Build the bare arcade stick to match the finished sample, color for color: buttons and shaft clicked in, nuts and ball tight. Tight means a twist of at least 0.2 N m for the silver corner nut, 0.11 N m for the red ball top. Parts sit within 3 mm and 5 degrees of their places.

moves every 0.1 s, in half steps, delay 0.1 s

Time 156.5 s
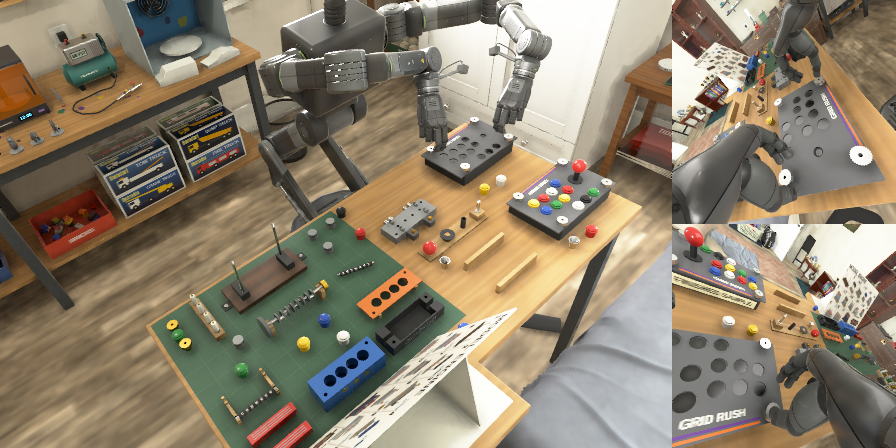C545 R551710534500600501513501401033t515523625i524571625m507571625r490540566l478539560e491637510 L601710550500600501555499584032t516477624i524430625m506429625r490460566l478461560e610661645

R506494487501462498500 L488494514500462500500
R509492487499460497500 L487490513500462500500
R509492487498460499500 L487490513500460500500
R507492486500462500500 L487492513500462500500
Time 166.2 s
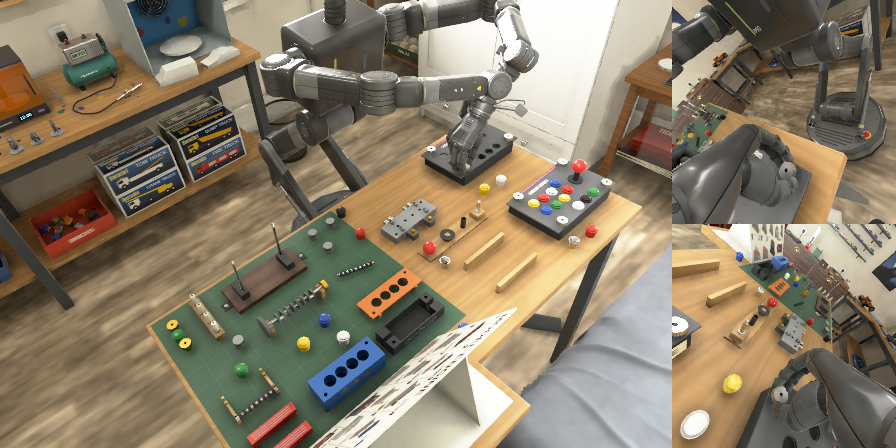C545 R568716514500600500423500437017t514530624i524562625m506562625r490543556l478542551e510660524 L585717569499600500600501508016t516469624i525438625m506438625r490458556l478459551e610659643

Rt499501500i500499500m501500500 Lt500499500i500501500m500501500r500500499
R496498499t499499500i500501500m501501500 Lt500501500i500499500m500499500r500501500
Rt500499500m500502500 Lt500501500i500498500m500498500r500501500
Rt500499500i500502500m500502500 Lt500501500i500497500m500497500
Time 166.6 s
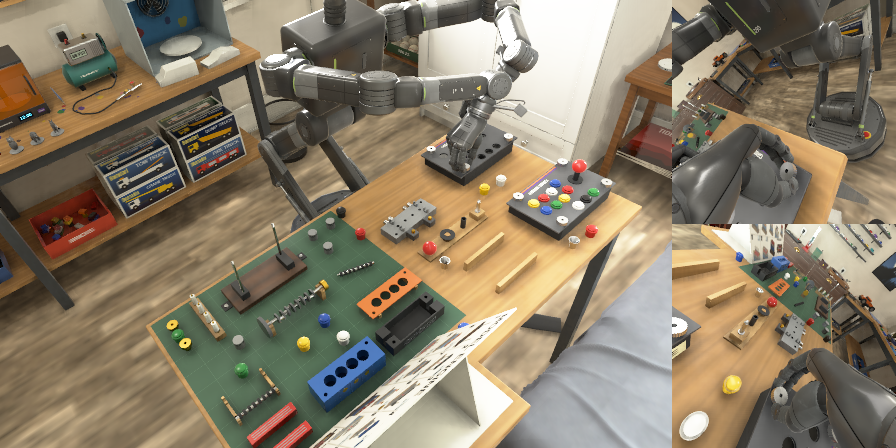C545 R568716514500600500423500436021t513527625i524563625m507564625r490543556l478542551e510660523 L585717569499600500600501508020t516472625i525437625m506437625r490459556l478459551e610659643

Rt500499500i500503500m500503500 Lt500502500i500497500m500497500r500499500
Rt500497499i500504500m500504500 Lt500504499i500495500m500496500r500500503l500501502
Lt500503499i499496500r500501503l500502505
R497498501r500499502l500499501 Lt500501500r500501507l500501504
Rt501500500i500501500l500499504
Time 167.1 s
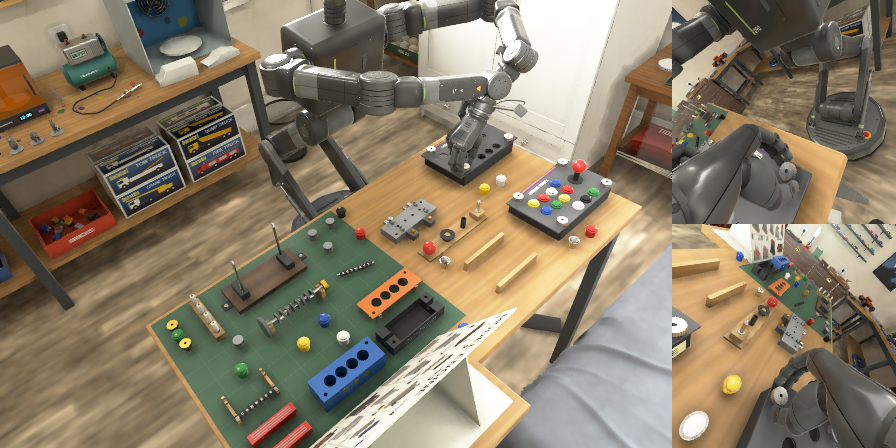C545 R568716514500600500423500436027t513525624i524567625m506568625r490543556l478542551e510660523 L585717569499600500600501508028t515475624i525432625m506432625r490459558l478460553e610659643

Ri500501500r500498506l500499503 Lr500501503l501501503
Ri500501500r500499504l501499505 Lr500500502
R497498501500482500500t501500500 L497498501500482500500r500500502l501501503
R497500501500442500500r500500502l500500503 L497498501500442500500
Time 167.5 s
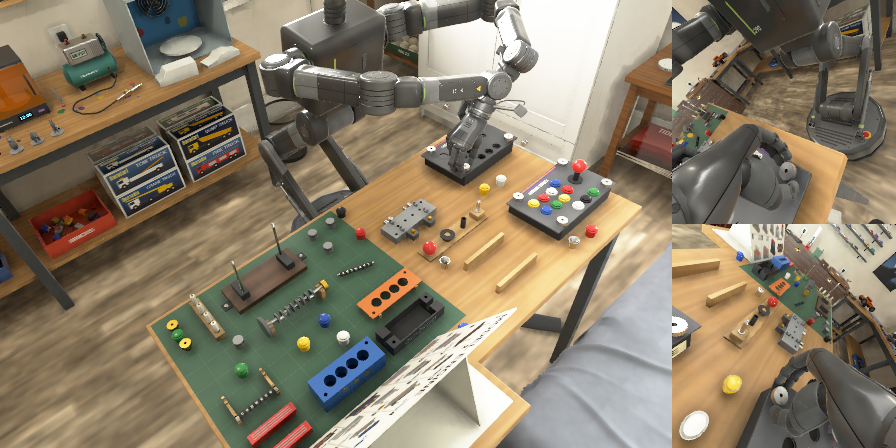C545 R568717514500600500423500436028t514525624i524568625m506568625r490541561l478540555e510660523 L585717569499600500600501508029t515475625i524431626m506432626r490460564l479461557e610659643

R496498499500410500500r500500502l500500502e456488444 L499498502498410499500r500500501
R496496499500396500500r500500502 L499496502498394499500r500500501l500499501
R497496501501398498500r500500502 L497496501500396500500
R497496501501404498500r500500502l501500501 L496496499500404500500e483494565
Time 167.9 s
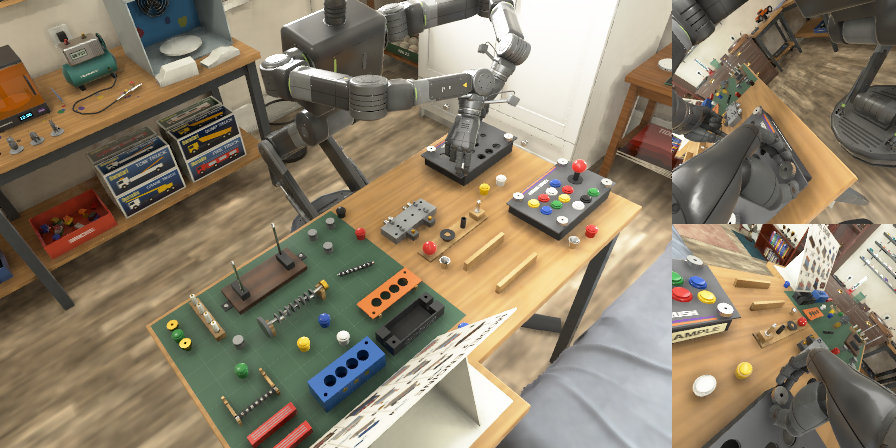C545 R568717514500600500466500406029t515525624i524568625m506568625r490541564l478540558e502657514 L585717570500600500581500558029t515475625i524431626m506432626r490460566l479461559e609660657

R497498501500410500500e438496449 L496498499500410500500
R497498501500416500500l501499501 L496496499497416501500
R497500501500420500500 L497498501497418501500
R497498501501420498500 L497496501500418500500
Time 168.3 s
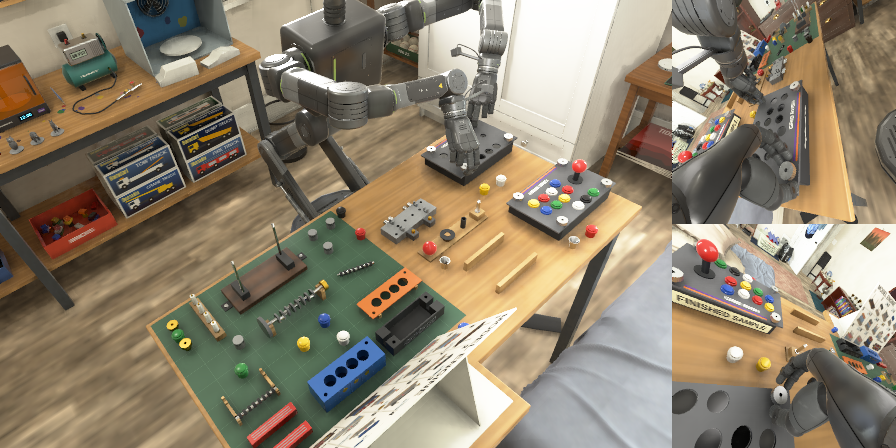C545 R568717514500600500530500405029t515525624i524568625m506568625r490541566l479539559e490656503 L585717569500600500531500595029t515475625i524431626m506432626r490460566l479461560e605659668

R497498501501420498500e440502464 L497498501500420500500
R497498498501420498500 L497496498500420500500
R497498498500416500500 L498498499500414500500
R497498501502410501500e448510477 L498496499501406498500
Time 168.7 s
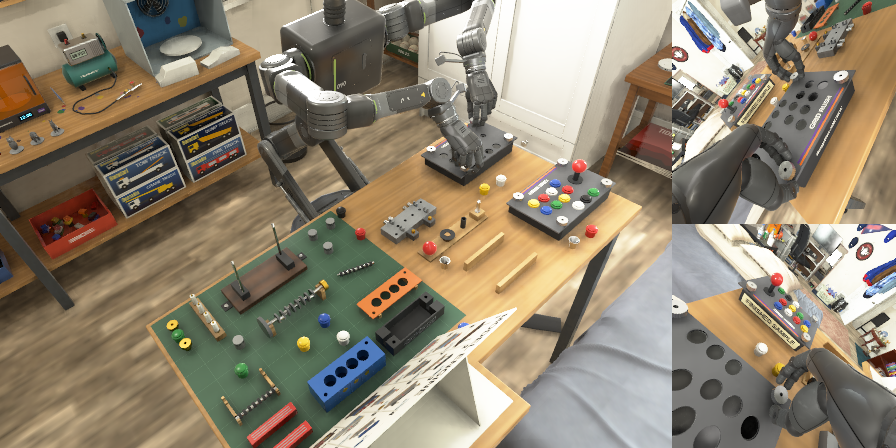C545 R568717514500600500577500436029t515525624i524568625m506568625r490541566l479539560e477656496 L585717570500600500475500597029t515475625i524431626m506432626r490460566l479461560e606659667

R497498501503408499500 L498498499501406498500
R498496499501412498500 L498498499501412498500e514476394
R498498499501416498500 L498498499500416500500
R498498499501418498500 L500498500501416498500
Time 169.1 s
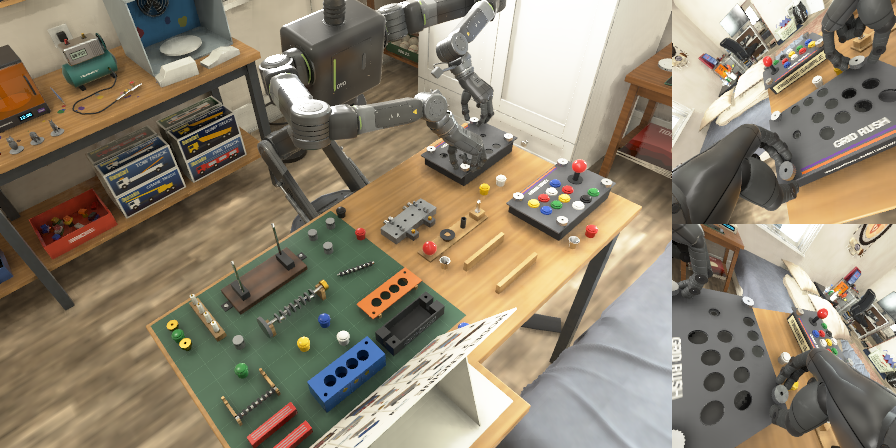C545 R568717514499600500600501494029t515525624i524568625m506568625r490541566l479539560e469659492 L585717569500600500422500563029t515475625i524431626m506432626r490460566l479461560e609656651

R498496499501418498500e514558504 L499498502503416499500e499488398
R498496499500414500500e533578515 L497500501503414499500e486468399
R497498501500406500500 L496498499502406501500e473438400
R497502501500398500500 L497498501503398499500e463422405
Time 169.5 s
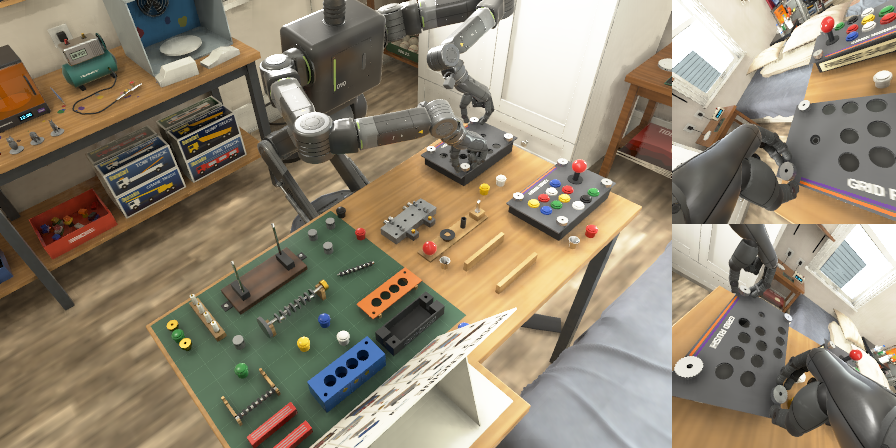C545 R568716514500600500587501550029t515525624i524568625m506568625r490541566l479539560e471670493 L585717569500600499400500509029t515475625i524431626m506432626r490460566l479461560e609652631

R499498502500392500500 L499496502503390499500e461432418
R498498503500406500500 L499496502502406501500e467454442
R498496503500446500500 L499496502502446501500
hold
